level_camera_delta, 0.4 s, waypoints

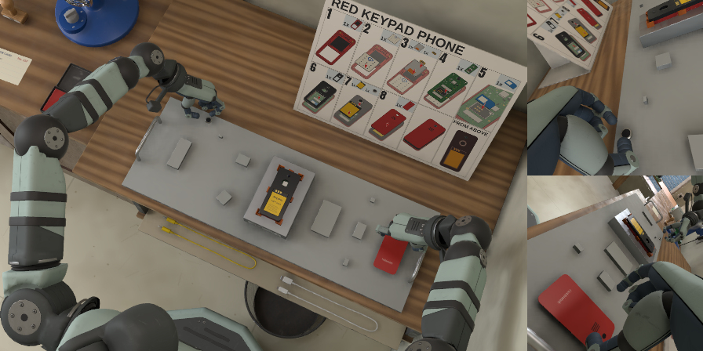R 266 1314 293, 0 100 0, -91 0 42, 39, tips 13 4 96, 13 74 97, 5 37 62, -8 34 56. L -142 1354 587, 4 94 -33, -99 -1 -13, 11, tips 15 -23 91, 14 -57 91, 5 -37 62, -8 -34 56. Base. Camera 2201, -1 95 31, 100 1 0

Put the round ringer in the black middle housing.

R500500500500500500499t500500500i500500500m500500499r500500500 L510522500500500500501t500500500i499501500m499500500r500500501 B500500500
